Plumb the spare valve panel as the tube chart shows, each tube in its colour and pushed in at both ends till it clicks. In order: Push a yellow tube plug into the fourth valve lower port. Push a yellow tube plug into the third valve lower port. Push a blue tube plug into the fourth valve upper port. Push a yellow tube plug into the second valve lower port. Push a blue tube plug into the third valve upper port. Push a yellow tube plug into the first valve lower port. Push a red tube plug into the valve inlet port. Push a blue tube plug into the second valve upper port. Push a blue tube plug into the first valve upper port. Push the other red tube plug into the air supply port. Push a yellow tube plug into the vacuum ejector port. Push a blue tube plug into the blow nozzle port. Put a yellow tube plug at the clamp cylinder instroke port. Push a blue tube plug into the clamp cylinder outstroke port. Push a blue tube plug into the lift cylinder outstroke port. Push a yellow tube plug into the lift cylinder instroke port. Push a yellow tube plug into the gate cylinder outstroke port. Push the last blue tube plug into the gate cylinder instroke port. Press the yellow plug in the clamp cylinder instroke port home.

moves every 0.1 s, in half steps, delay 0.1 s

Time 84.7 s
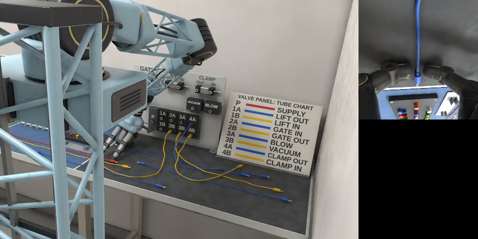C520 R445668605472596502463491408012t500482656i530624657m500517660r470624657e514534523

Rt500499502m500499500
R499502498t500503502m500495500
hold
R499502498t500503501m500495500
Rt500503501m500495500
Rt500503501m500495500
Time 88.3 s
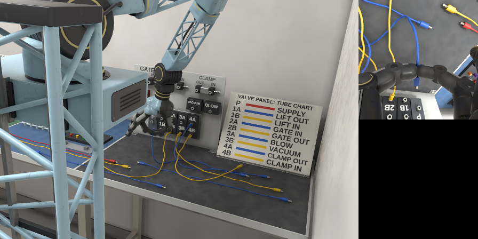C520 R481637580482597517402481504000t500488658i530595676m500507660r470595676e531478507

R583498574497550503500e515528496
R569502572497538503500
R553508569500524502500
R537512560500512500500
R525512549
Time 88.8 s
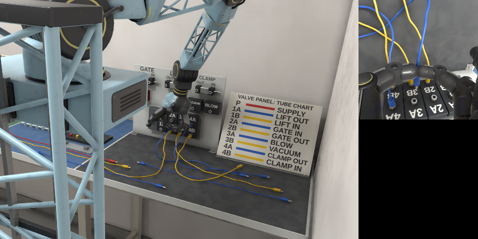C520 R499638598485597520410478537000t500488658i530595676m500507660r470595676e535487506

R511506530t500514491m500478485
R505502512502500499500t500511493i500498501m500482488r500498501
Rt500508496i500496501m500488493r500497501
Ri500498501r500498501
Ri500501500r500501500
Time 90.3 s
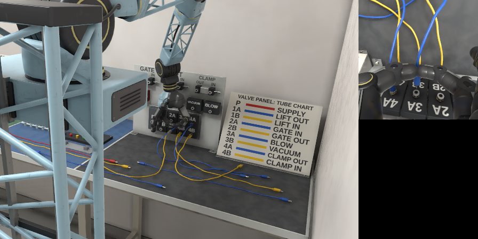C520 R502639605520598505409517537000t500488659i530594676m500507661r470594677e511486524

R507500512495500486500t500514491m500478485
R508504510t500512493i500499501m500482488r500499500
R505504512t500509495i500498501m500486492r500498500
R503500511t500508495i500499501m500487492r500499500
R502498507r500501500
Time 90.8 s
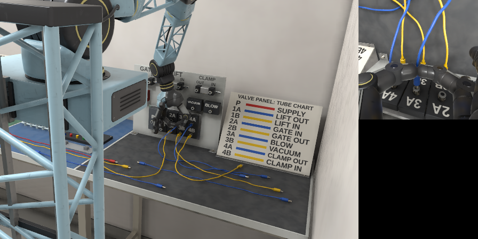C520 R504639609528596502410526537000t500487659i530593677m500507661r470592677e503488529

R503496505i500501500
R503498505t500510494i500501499m500485490
Rt500512493m500482488r500501500
Rt500513491m500480486
Rt500514490m500478484
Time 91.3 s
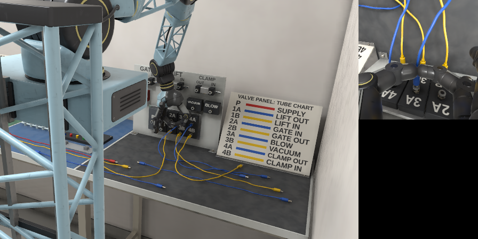C520 R504639609528596502411526536000t500488659i530594676m500507661r470595677e502489529

Rt500516489m500476482
R502498507505498497500m500475482r500500499
R505498514514496493500
R506498518516496494500
R509496521
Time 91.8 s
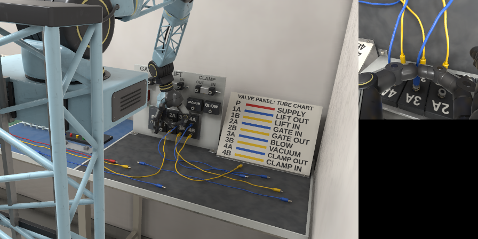C520 R504639610531595507411526537000t500488659i530594676m500506661r470594676e501487530

R509498521504498499500
R510500519t500517489
R505496512r500499501
R500496500
R498498493
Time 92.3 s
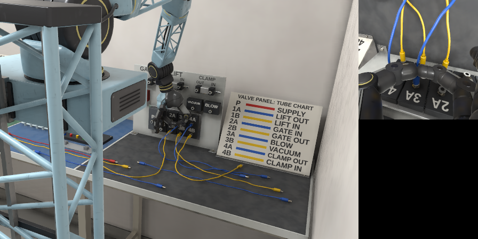C520 R505639611531594510410526535000t500488659i530594676m500506661r470595676e499486530

Rm500475481
hold
hold
hold
hold
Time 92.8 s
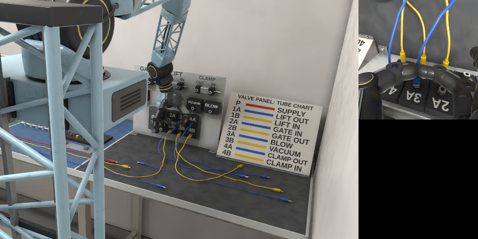C520 R505639611532594510410526536000t500488659i530594676m500507661r470594676e499485530

hold
hold
Rt500514490i500503499m500478484r500503499
Rt500505495i500513493m500491491r500513493
Rt500493499i500519489m500508497r500525484
Rt500490499i500522486m500513499r500523485
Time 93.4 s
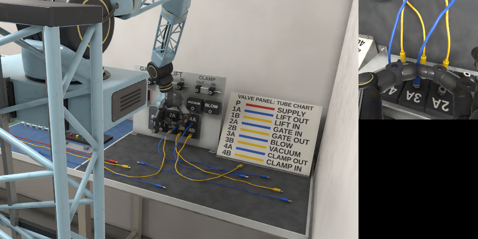C520 R505639611532594510410526536000t500488659i530599674m500507661r470598675e499485530

Rt500489500i500519487m500514500
Rt500493500i500512491m500509501r500509492
Rt500497500m500503501r500505496
hold
hold
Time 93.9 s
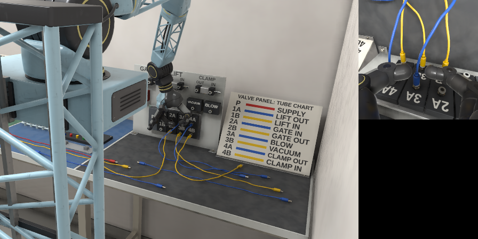C520 R504639610532594510410526536020t500477658i530625657m500521660r470624657e499485530

hold
hold
hold
R498492493500502500500
R492478482500504502500
R484460465501514502500e506454483
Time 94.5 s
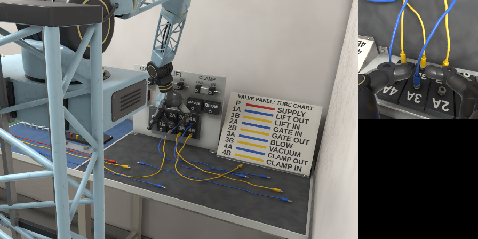C520 R504638610532594510411526537020t500477658i530625657m500521660r470625657e499484530

R477448451505528505500e503438478
R461454439506542508500
R442472432508554510500
R422496430510558511500
R412514431510560511500
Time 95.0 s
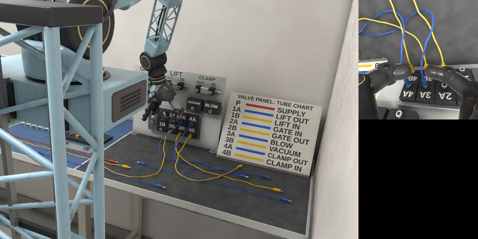C520 R494628596528596506426517565020t500477658i530625657m500521660r470625657e497470526

R408524430510560509500e439482514
R405528432511560507500e432486516
R407526434511558505500e422488518
R409526435512556503500e411490518
R412526437512554503500
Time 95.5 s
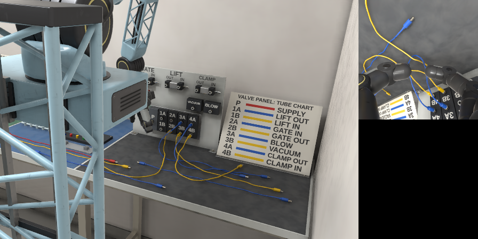C520 R471634578525597503469505595020t500477658i530625657m500521660r470625657e479464529

R414530438512554501500
R422536442513556499500
R432550450511558498500
R449560463511554497500
R474558479509542498500e438546518
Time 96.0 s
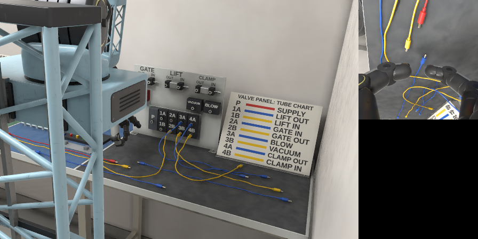C520 R451644564527596501518494598020t500477658i530625657m500521660r470625657e452465534

R490544491507528498500e466540514
R499524498e490524508
Re493510502
hold
R500498500500500500500
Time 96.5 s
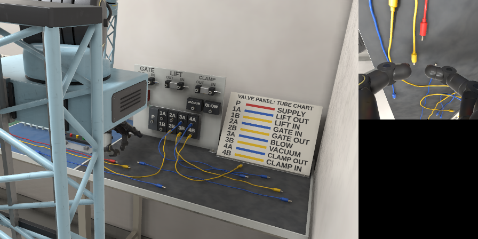C520 R449652562528596500534490593020t500477658i530625657m500521660r470625657e443473537

R502500500
hold
R500504500t500503500m500497500
R505522497t500503499i500499500m500497498r500499500
R509542496t500506498i500497503m500493496r500497503
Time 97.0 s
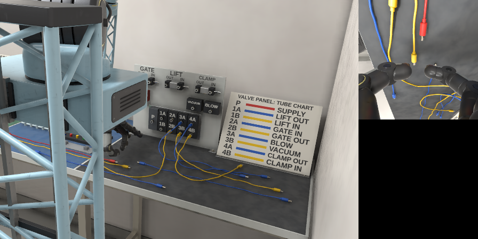C520 R449652562528596500534490593018t500478658i530625657m500519660r470625657e443473537

R509550496498500501500t500501500i500500499m500498499r500500499
R505548497t500502499i500497503m500495499r500497503
R504544499t500499501i500501499m500502502r500501499
R500542498i500505496r500505496
R498534500i500504496r500504496
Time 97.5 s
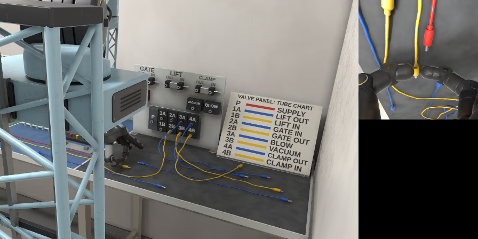C520 R451664562528596499535491593011t500481657i530622660m500515659r470622660e442484540

R500524502
hold
Rt500499502
hold
hold
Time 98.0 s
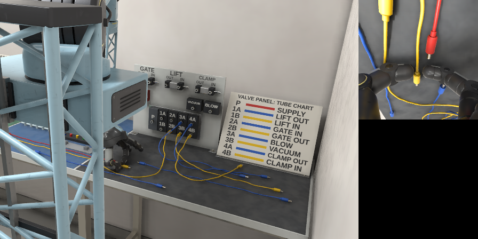C520 R451668562528596499534491594013t500481656i530625657m500517660r470625657e441488541

R502506500t500500502m500498500
R502504500t500503502m500496500
Rm500495500
R501504502t500503502m500495501
Rt500503501m500495500
Rt500503501m500495500
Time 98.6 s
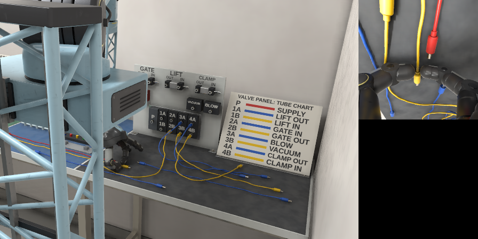C520 R451667561527596499534491593006t500483657i530625657m500512660r470625657e441488540

Rt500503501m500496500
Rt500503501m500496500
Rt500503501m500495500
Rt500504501m500495500
Rt500504498i500497503m500491495r500497503
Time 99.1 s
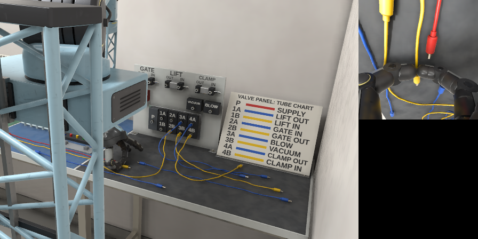C520 R451667562528596499534491593000t500485657i530625657m500507661r470625657e441487540

Rt500511494i500493506m500482488r500493506
Rt500515490i500493506m500475481r500493506
R502504500t500515491i500492506m500476482r500492506
R502498500i500492506r500492506e500498500
R502488500i500492506r500492506e500488498
